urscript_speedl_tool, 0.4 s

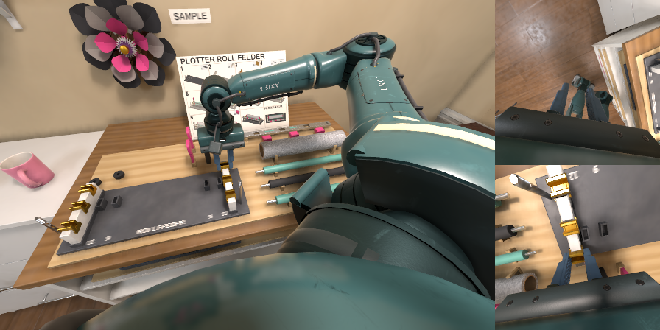R -67 368 369, -1 100 1, -97 0 -23, 24. L -447 244 -102, 0 100 0, 42 0 91, 32. Base. Head -45 45. Camera 1295, 0 71 71, 100 0 0

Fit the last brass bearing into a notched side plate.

speedl(in_tool([0.000, 0.000, 0.003, 0.00, 0.00, 0.00]), a=5) # right
rq_move(164) # right
speedl(in_tool([0.000, 0.000, 0.000, 0.00, 0.00, 0.00]), a=5) # left
rq_move(180) # left
set_base([0.000, 0.000, 0.000])
set_head([0.00, 0.00])
